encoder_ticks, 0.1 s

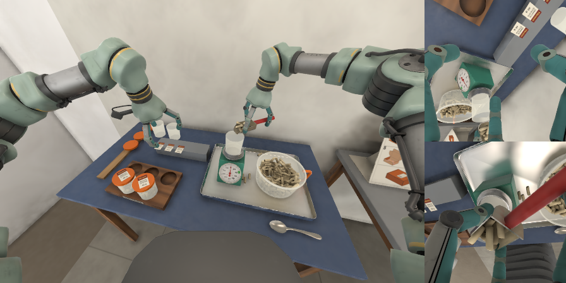R joints 116 24 -116 67 -86 91 -19, 625 -157 1044, 10 16 -98, -87 -47 -16, 89, tips 0 -11 147, 68 40 144, -53 42 145. L joints 104 41 -81 107 -125 115 76, 520 176 1070, 27 -8 -96, 66 74 13, 96, tips 0 56 146, 48 -28 147, -49 -28 146. Torso joints 324. Base. Head 0 40. Camera 113 0 1368, 76 0 -65, 0 -100 0
3363,2320,729,2813,1069,3080,1829,89,0,-11,147,68,40,144,-53,42,145,3234,2514,1121,3263,625,3351,2909,96,0,56,146,48,-28,147,-49,-28,146,324,0,0,2048,2048,2504

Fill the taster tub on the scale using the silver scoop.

3437,2223,641,2889,948,3094,1945,74,0,12,133,66,31,146,-48,21,147,3234,2513,1121,3262,625,3351,2908,96,0,56,146,49,-28,147,-49,-28,146,324,0,0,2048,2049,2504
